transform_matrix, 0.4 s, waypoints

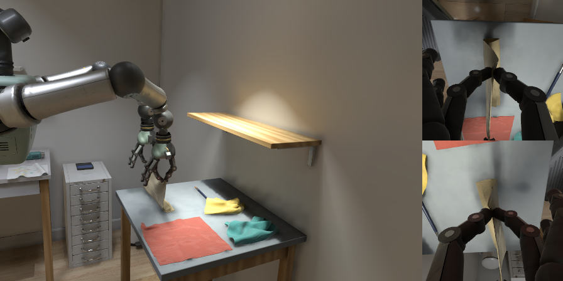R 576 -103 143, 5 0 -100, -100 0 -5, 0, tips 0 -9 146, 23 78 145, 0 7 148, -23 78 145. L 566 114 145, 5 0 -100, 100 2 5, 0, tips 0 9 146, 23 -78 145, 0 -6 149, -23 -78 145. Base. Camera 252 -1187 560, 42 88 -22, 91 -42 7
right matrix: 0.005 -0.999 0.046 0.576 -1.000 -0.005 0.001 -0.103 0.000 -0.046 -0.999 0.143; gripper: 0.000; thumb: 0.000 -0.009 0.146; index: 0.023 0.078 0.145; middle: 0.000 0.007 0.148; ring: -0.023 0.078 0.145
left matrix: -0.016 0.998 0.054 0.566 1.000 0.015 0.004 0.114 0.003 0.054 -0.999 0.145; gripper: 0.000; thumb: 0.000 0.009 0.146; index: 0.023 -0.078 0.145; middle: 0.000 -0.006 0.149; ring: -0.023 -0.078 0.145
base: 0.000 0.000 0.000

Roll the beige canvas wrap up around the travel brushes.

right matrix: 0.004 -0.998 0.056 0.559 -1.000 -0.004 -0.007 -0.103 0.007 -0.056 -0.998 0.140; thumb: 0.000 0.019 0.129; index: 0.023 0.077 0.145; middle: 0.000 -0.033 0.118
left matrix: -0.010 0.998 0.068 0.547 1.000 0.009 0.006 0.114 0.006 0.068 -0.998 0.141; thumb: 0.000 -0.019 0.129; index: 0.023 -0.078 0.144; middle: 0.000 0.036 0.118
